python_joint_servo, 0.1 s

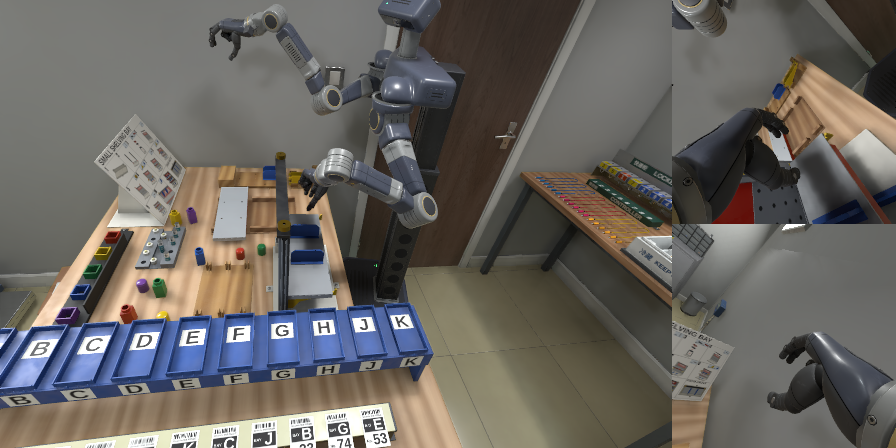R joints -44 87 30 64 -67 -73 3, 673 -51 1353, 47 -24 -85, 85 -13 51, 56, tips 15 11 124, 23 82 125, 6 82 125, -10 40 66, -22 40 59. L joints -67 -51 111 111 101 -102 -91, 302 366 1038, 36 -1 -93, -13 99 -6, 58, tips 15 -12 124, 24 -83 126, 7 -86 125, -10 -40 66, -21 -39 60. Torso joints 649. Base. Camera 236 1217 1610, -3 -79 -61, -99 -5 10
right.servo_j([-0.774, 1.522, 0.516, 1.117, -1.163, -1.273, 0.060])
right.gripper.move(0.056)
right.move_thumb(0.015, 0.011, 0.124)
right.move_index(0.023, 0.082, 0.125)
right.move_middle(0.006, 0.082, 0.125)
right.move_ring(-0.010, 0.040, 0.066)
right.move_little(-0.022, 0.040, 0.059)
left.servo_j([-1.170, -0.891, 1.938, 1.931, 1.761, -1.774, -1.592])
left.gripper.move(0.058)
left.move_thumb(0.015, -0.012, 0.124)
left.move_index(0.024, -0.083, 0.126)
left.move_middle(0.007, -0.086, 0.125)
left.move_ring(-0.010, -0.040, 0.066)
left.move_little(-0.021, -0.039, 0.060)
torso.move(0.649)
base.move(0.000, 0.000, 0.000)

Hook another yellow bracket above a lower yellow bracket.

right.servo_j([-0.774, 1.521, 0.516, 1.116, -1.164, -1.272, 0.061])
right.move_thumb(0.016, 0.011, 0.124)
right.move_middle(0.006, 0.081, 0.125)
left.servo_j([-1.120, -0.767, 1.820, 2.084, 1.655, -1.697, -1.538])
left.gripper.move(0.037)
left.move_thumb(0.015, -0.023, 0.124)
left.move_index(0.024, -0.071, 0.126)
left.move_middle(0.007, -0.074, 0.125)
left.move_little(-0.021, -0.039, 0.059)
